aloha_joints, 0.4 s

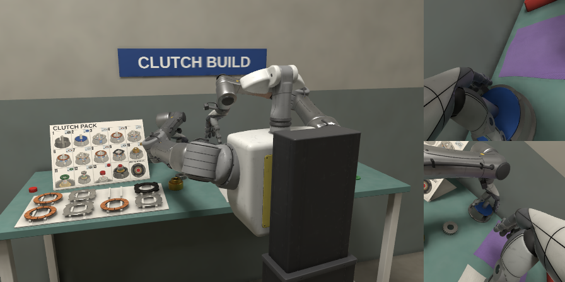R joints 101 41 -65 103 -108 94 -99, 562 15 213, 0 0 -100, 100 0 0, 104, tips 9 -10 133, 25 112 135, 7 113 135, -11 113 131. L joints 78 25 -47 50 79 -69 -20, 846 80 57, -3 2 -100, -59 81 3, 104, tips 10 1 135, 26 -127 128, 8 -116 134, -14 -132 125. Torso joints 647. Base. Camera -757 542 564, 90 -36 -25, -37 -93 0
[1.361, 0.440, -0.816, 0.870, 1.387, -1.200, -0.357, 1.00, 0.010, 0.001, 0.135, 0.026, -0.127, 0.128, 0.008, -0.116, 0.134, -0.014, -0.132, 0.125, 1.762, 0.723, -1.128, 1.793, -1.880, 1.649, -1.730, 1.00, 0.009, -0.010, 0.133, 0.025, 0.112, 0.135, 0.007, 0.113, 0.135, -0.011, 0.113, 0.131, 0.647, 0.000, 0.000, 0.000]

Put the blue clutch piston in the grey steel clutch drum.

[1.346, 0.434, -0.817, 0.866, 1.380, -1.185, -0.365, 0.88, 0.013, -0.019, 0.138, 0.026, -0.127, 0.128, 0.008, -0.097, 0.135, -0.014, -0.132, 0.125, 1.762, 0.723, -1.128, 1.793, -1.880, 1.649, -1.730, 1.00, 0.009, -0.010, 0.133, 0.025, 0.112, 0.135, 0.007, 0.113, 0.135, -0.011, 0.113, 0.131, 0.647, 0.000, 0.000, 0.000]
